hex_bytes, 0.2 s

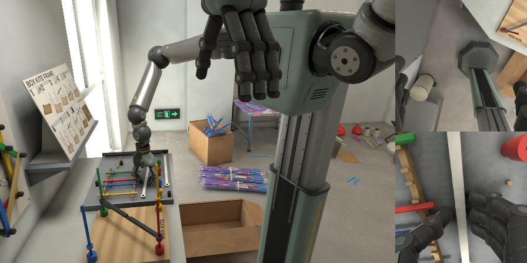R -223 641 973, 0 100 3, 100 0 8, 22, tips 0 -21 145, 23 19 146, 0 19 147, -23 19 146. L 44 67 377, 0 100 0, -47 0 88, 126, tips 0 76 145, 23 -74 147, 0 -74 147, -23 -74 147. Base. Camera 670, 1 38 93, 100 -2 0

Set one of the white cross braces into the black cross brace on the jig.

7FB7FF803800800800D798008148008007E98008007E6800800800800800800800800800800000800800800800800800800800800800800800800800800
